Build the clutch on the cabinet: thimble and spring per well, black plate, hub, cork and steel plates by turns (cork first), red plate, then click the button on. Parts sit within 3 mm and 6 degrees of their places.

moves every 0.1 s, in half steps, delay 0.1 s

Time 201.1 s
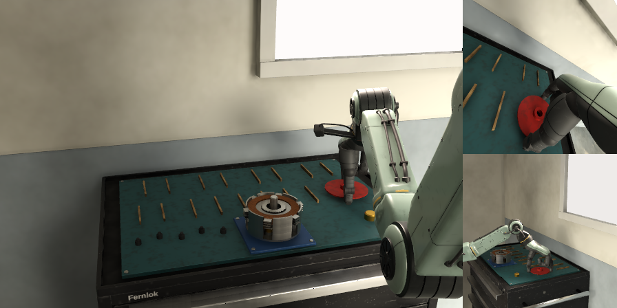C521 R567614487500600501518499598064t519498649i519610650m508552588r487548578e563588376

Rt500515501m500500496r500500497
Rt500514501m500500496r500500497
Rm500500496r500501497
hold
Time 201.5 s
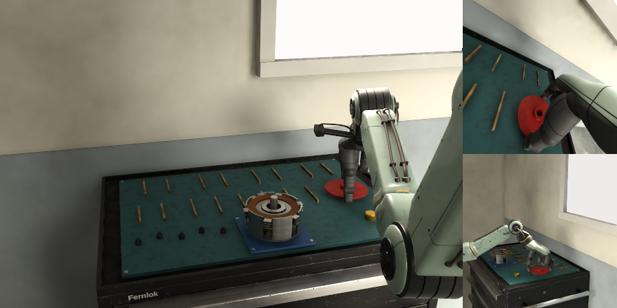C521 R567614487500600501518499598064t519499649i519610650m508552582r487548574e563588376

R500500500m500500496r500501497
R500498500
R500488500m500501497r500501497
R497478498
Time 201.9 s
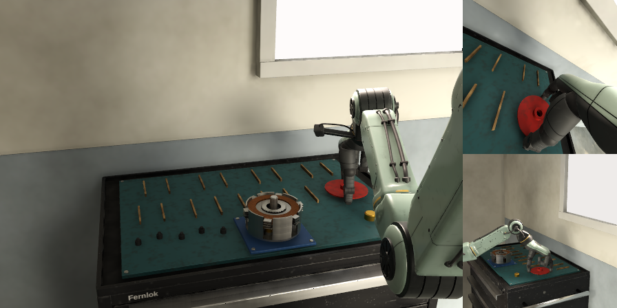C521 R567614487500600501518499598064t519499649i519610650m508552578r487550570e563588376

R485472487
R470472473500502500500t500514501m500501499r500502499
R451470455500504500500
R434468441500504500500
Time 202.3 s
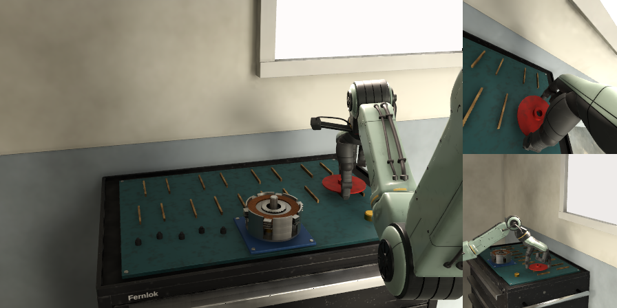C521 R564609484500600501519499598064t519499649i519610650m508554576r487551568e562588375

R425466432500504500500
R424466431498504499500
R425466432497504501500
R425464432499504502500
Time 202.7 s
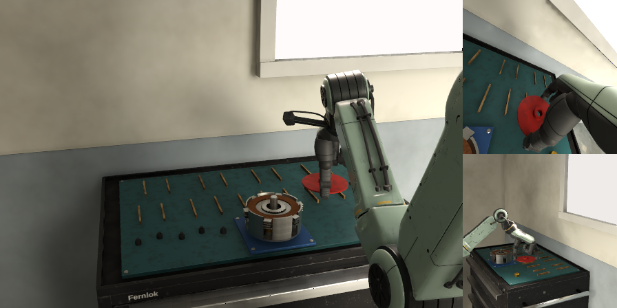C521 R548602470501600502522498597064t519499649i519610650m508554576r487552568e557591367

R425466432497504501500
R425466432497504501500
R429468434497504501500
R432472439497504501500
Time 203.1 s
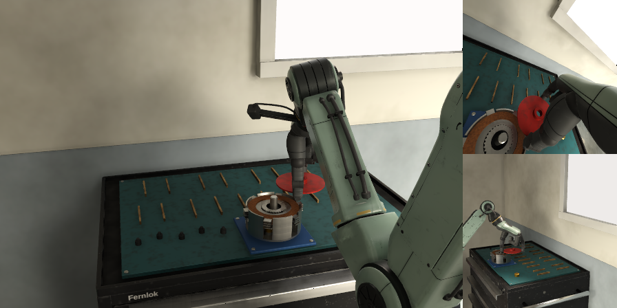C521 R532594455500600502526498597064t519499649i519610650m508554576r487552568e551592361

R446486451497504501500
R463500465
R479512481
R492516494
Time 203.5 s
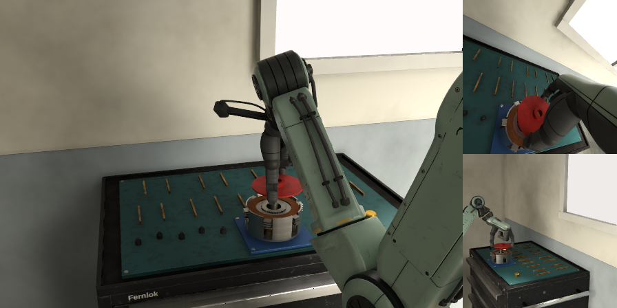C521 R520591444501600501528499596064t519499649i519610650m508554576r487552568e547593358

R498512499
R500504500
R500500500
R500500500
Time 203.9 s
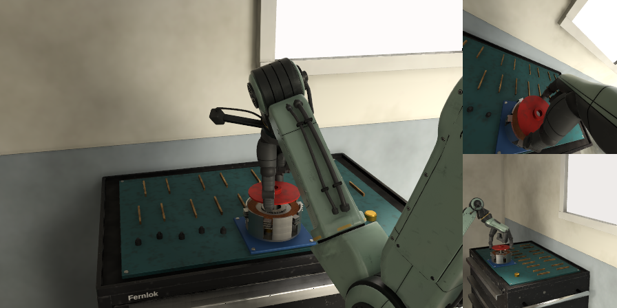C521 R519594443500600501528499596064t519499649i519610650m508554576r487552568e548593357

hold
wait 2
R500506500502500501500
R500514500
R501520498
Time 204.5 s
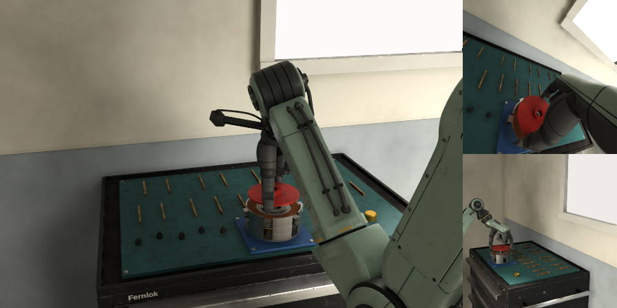C521 R519595443500600501528499596064t519499649i519610650m508554576r487552568e548593356

R501522498
R500518500
R500512500t500511501i500489501
Rt500504500i500496500
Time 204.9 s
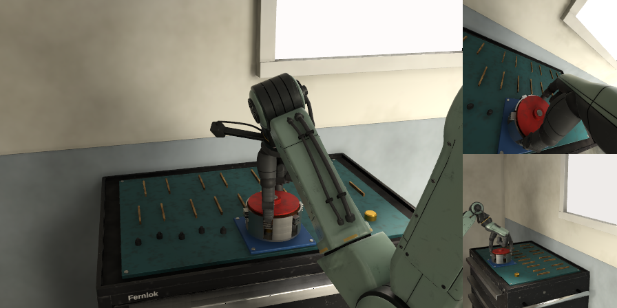C521 R519599443500600501528499596064t519499649i519610650m508554576r487552568e550594353

R500502500t500499500i500501500
hold
Rt500499500i500501500
Rt500499500
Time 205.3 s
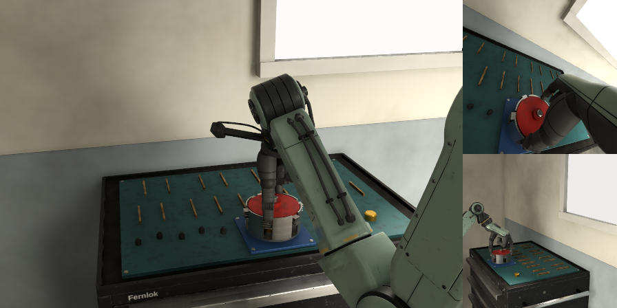C521 R519599443500600501528499596066t519498648i519611650m508554576r487552568e550594353

Rt500496500i500504500
Rt500493500i500508500m500499504r500498503
Rt501491499i501511499m500498508r500497507
Rt501491498m500498509r500497508
Ri500502500m500499508r500498507
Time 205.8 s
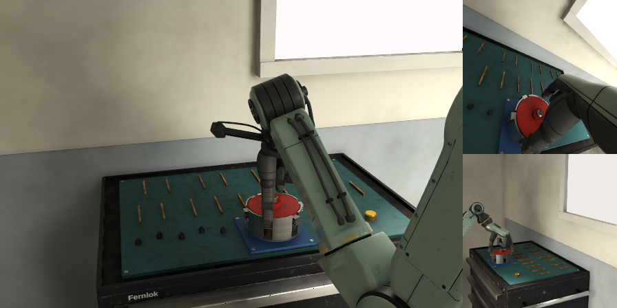C521 R519600443500600501528499596078t519490648i520622649m508552581r487550572e550594353

Rm500500506r500499505
Rt500503501i500498501
Rt500504502r500500502
Rt500504502
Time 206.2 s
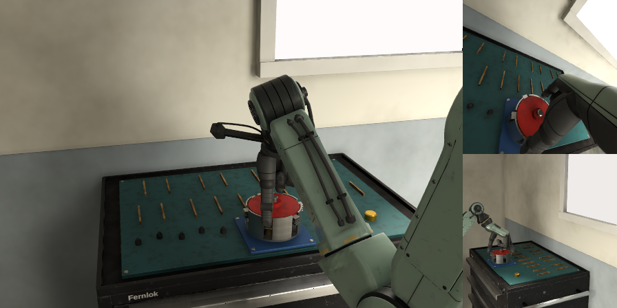C521 R519600443500600501528499596080t520487647i520621650m508552589r487548579e550594353

Rm500500501
Rt500502501
hold
hold
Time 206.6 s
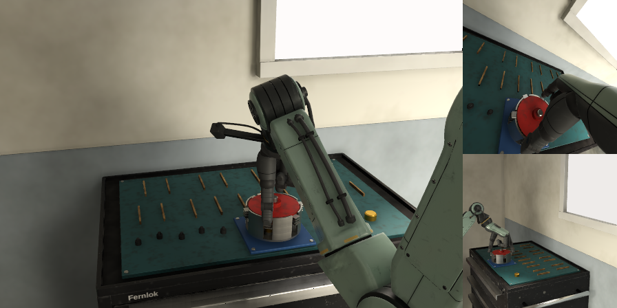C521 R519600443500600501528499596078t520490648i520621650m508552590r487548579e550594353

R500494500t500502501
R502488501
R506478502t500501500
R513472502500502500500t500501500i500497501
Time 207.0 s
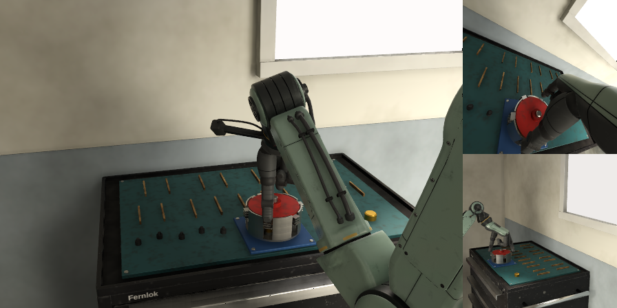C521 R519598443500600501528499596076t520492649i520621650m508552590r487548579e550594354

R524476504t500504500i500493501
R533486508t500507500i500490500
R543500508t500510500i500490500
R551508511t500510499i500491499
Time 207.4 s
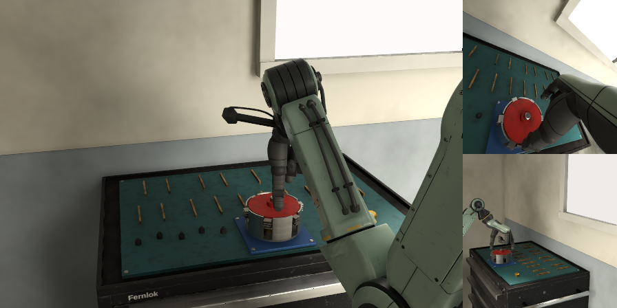C521 R525594444500600501529499596065t520498649i520612650m508552590r487548579e550594356

R554510510t499510500i499491500
R554510510501502498500t499510500i499490500
R554512510t500511500i500490500
R553512512t500510500i500489500
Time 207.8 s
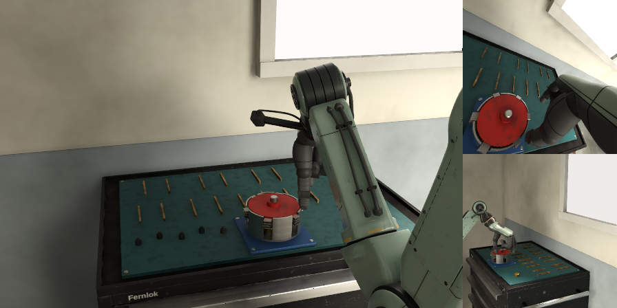C521 R537596447500600501530499596047t519510649i519600650m508552590r487548579e554594354

R553512512t500509500i500489500
R554510510500502500500t500509500i500489500
R554510510t500510500i500494500
R554510510t500499500i500498500
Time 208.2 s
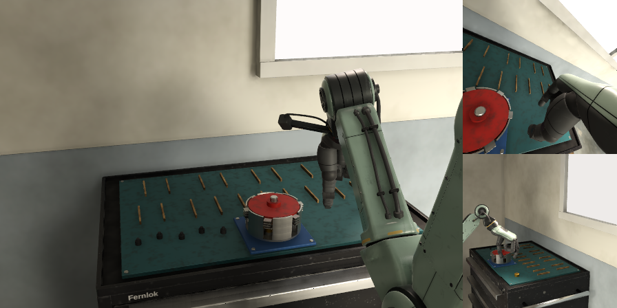C521 R549598449500600501530499595029t519522649i519587650m508552590r487548579e558595352

R554512510501502498500t501508499i502488498m500500498r500500499
R554510510t500501500i500497500m500501500r500500501
R553510512t500505500
R553510512t500507499i500496499m500501500r500500499
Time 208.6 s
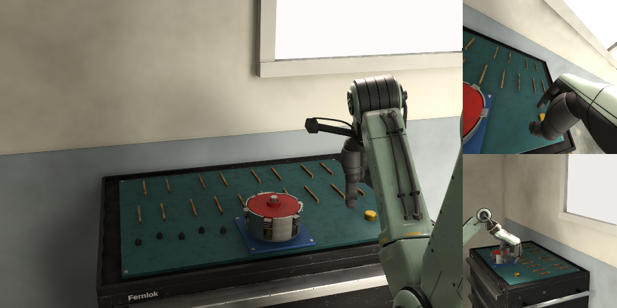C521 R561601451500600501531499595020t520527649i520581650m508552589r487548580e560595352

R548510511t500502500i500502500m500500501r500501500
R543508508501502498500
R534506506r500500501
R525506505
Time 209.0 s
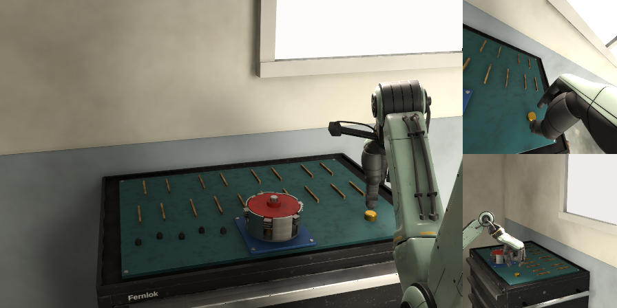C521 R571603453500600501532499595019t520530649i520583650m508553590r487549580e562595352

R515504503t500499500
R509502501
R504500501
hold
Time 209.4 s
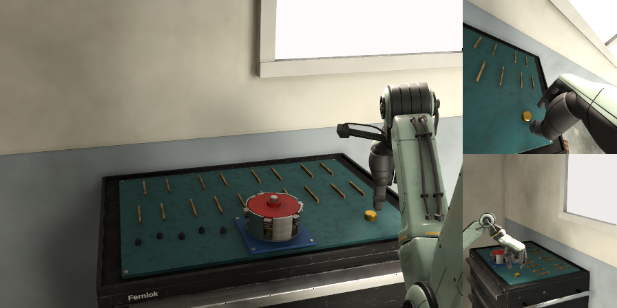C521 R575604454500600502532498595020t519529649i520584650m508553590r487548580e563595352

hold
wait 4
R493514503
R487528505
R485538504
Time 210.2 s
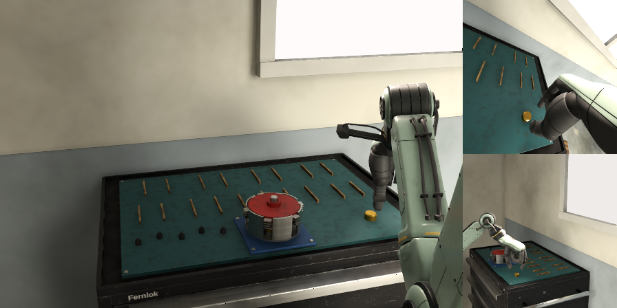C521 R574605454501600502532498595020t519529649i520584650m508553590r487548580e563595352

R489540502
R496532499
R500518500
hold
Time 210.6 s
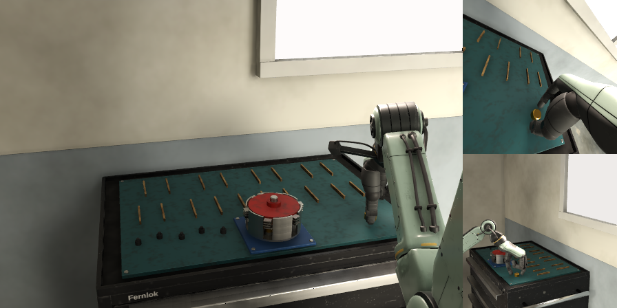C521 R572613455501600501532498595020t519529649i520584650m508553590r487548580e562596348

R500504500
Rt500502500i500499500
Rt500505500i500495500
hold
Rt500505500i500495500
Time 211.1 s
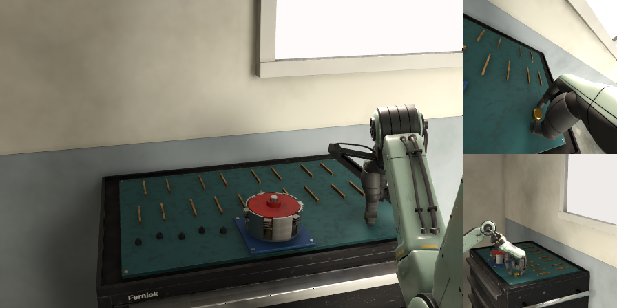C521 R572613455500600501532499595018t519529649i520581650m508553590r487548580e562596348

Rt500505500i500495500
Rt500506500i500495500
Rt500506500i500495500
Rt500507499i501495500
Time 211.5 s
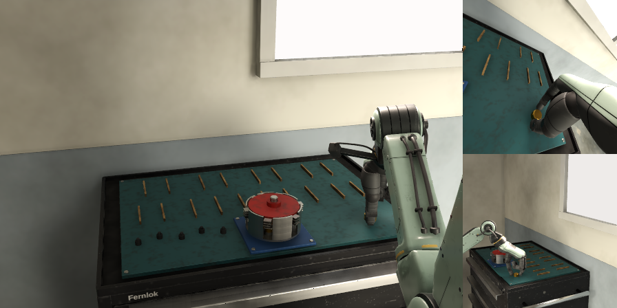C521 R572613455500600501532499595013t519532649i521575650m508553590r487548580e562596348

Rt500503499i500499500
Rt501508498i501494498m500500498r500500499
Rt501512497i501490497m500499496r500500496
Rt502516496i502487496
